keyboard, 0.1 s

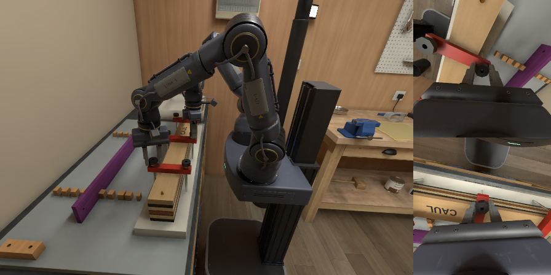R -42 401 781, 1 100 0, 24 0 -97, 29. L -168 401 565, 0 100 -1, -94 0 -33, 31. Base. Camera 590, 2 47 88, 100 -4 0

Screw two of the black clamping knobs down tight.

R> e13 x29 L> e13 x31
